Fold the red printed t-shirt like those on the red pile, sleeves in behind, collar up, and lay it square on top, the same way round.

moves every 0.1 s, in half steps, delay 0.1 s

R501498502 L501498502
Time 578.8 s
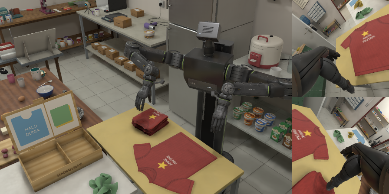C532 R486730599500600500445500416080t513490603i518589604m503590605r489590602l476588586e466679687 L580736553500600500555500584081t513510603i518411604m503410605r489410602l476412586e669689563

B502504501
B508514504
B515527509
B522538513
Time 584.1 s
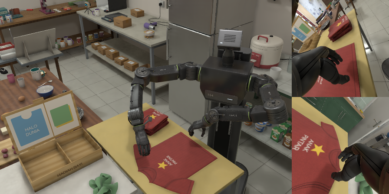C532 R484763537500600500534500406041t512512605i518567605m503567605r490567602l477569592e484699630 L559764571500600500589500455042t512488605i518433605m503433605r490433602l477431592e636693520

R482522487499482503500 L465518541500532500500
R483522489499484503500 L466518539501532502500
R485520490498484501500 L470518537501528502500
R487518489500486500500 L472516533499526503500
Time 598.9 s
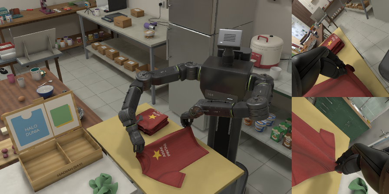C532 R478757534501600500552500415000t511531605i518542605m503543606r490534600l477540592e486701622 L547757585500600500567500425001t513471605i518457606m507457606r489461603l477460592e619691526

R504456498 L504458500
R504452498 L504454500e508474502
R504450500e503478496 L504452500
R504448500e504474498 L504448500
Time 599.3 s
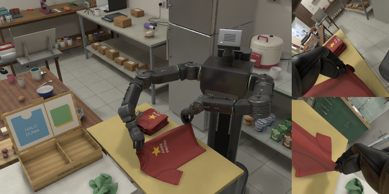C532 R478750534501600500552500415000t511531605i518542605m503543606r490534600l477540592e485699623 L547750585500600500567500425001t513471605i518457606m507457606r489461603l477460592e621688526

R504444500e504468495 L504446500
R504444500e504474495 L504444500
R504440500 L504442500
R504440500 L504440498
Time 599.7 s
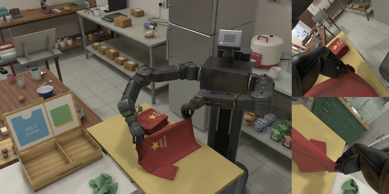C532 R479742533500600500552500415000t511531605i518542605m503543606r490534600l477540592e486694623 L548742584500600500567500425001t513471605i518457606m507457606r489461603l477460592e623683526

R505438497 L505440497
R505438497 L505438497
R505438497 L504438500
R504438500 L504440500
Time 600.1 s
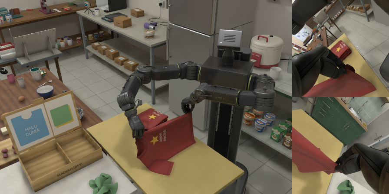C532 R479732533501600500552500415000t511531605i518542605m503543606r490534600l477540592e486690622 L548731584500600500567500425001t513471605i518457606m507457606r489461603l477460592e625679526

R504440500 L504442500
R504440500 L504442500e507478505
R504442500 L504444500e507478505
R506444499 L506446499e506478506
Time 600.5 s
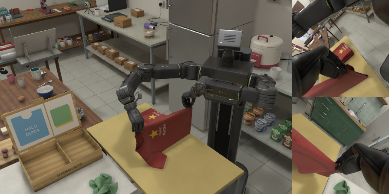C532 R479721533501600500552500415000t511531605i518542605m503543606r490534600l477540592e487686621 L548721584500600500567500425001t513471605i518457606m507457606r489461603l477460592e626676527

R504448500 L504448500e506480506
R504450498 L504450500
R504452500 L504454500
R504456500e512476484 L504458500
